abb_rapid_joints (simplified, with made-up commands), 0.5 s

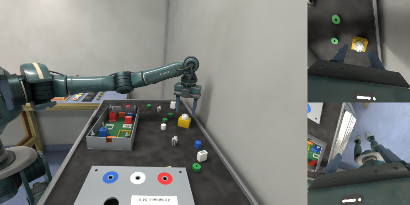R joints 127 7 -81 97 -52 97 -84, 284 51 1300, 0 0 -100, 0 -100 0, 110. L joints 84 65 -46 38 -125 111 -104, 417 680 1161, -1 1 -100, 94 35 -1, 63. Torso joints 497. Base. Camera 778 105 1457, -65 66 -37, 70 71 3
T_ROB_R: MoveAbsJ [126.6,6.7,-81.0,96.9,-52.0,96.8,-84.3], v10, fine, tool0;
T_ROB_R: g_MoveTo 110.0;
T_ROB_L: MoveAbsJ [84.4,65.0,-45.9,38.2,-125.1,111.2,-104.0], v10, fine, tool0;
T_ROB_L: g_MoveTo 63.0;
Set_torso [497.1];
Set_base [0.0,0.0,0.0];

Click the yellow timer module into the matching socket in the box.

T_ROB_R: MoveAbsJ [126.6,6.7,-81.0,97.0,-52.0,96.8,-84.3], v10, fine, tool0;
T_ROB_L: MoveAbsJ [75.5,66.7,-44.7,41.0,-119.9,105.9,-101.3], v100, fine, tool0;
Set_base [0.1,0.1,0.0];
